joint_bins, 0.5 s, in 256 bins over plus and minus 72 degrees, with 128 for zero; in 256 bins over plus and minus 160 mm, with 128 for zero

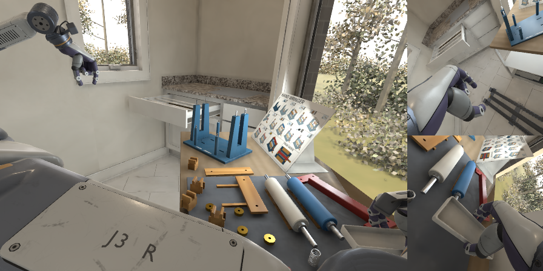R joints 63 70 -55 58 101 -60 -61, 601 -609 926, 14 -20 -97, 82 57 0, 53, tips 15 13 124, 24 81 125, 6 81 125, -10 43 56, -22 42 51. L joints 125 76 -93 119 83 -91 53, 470 350 1151, 0 0 -100, -98 -20 0, 25, tips 15 -19 124, 15 -75 125, 6 -43 74, -10 -41 66, -22 -39 60. Torso joints 659. Base. Camera 91 -497 1258, 75 57 -35, 62 -79 4

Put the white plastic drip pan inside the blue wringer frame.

128 128 128 128 127 128 128 102 128 128 128 128 128 128 128 128 128 128 128 128 128 128 128 128 128 128 128 128 128 128 67 128 128 128 128 128 128 128 128 128 128 128 128 128 128 128 128 130 130 128
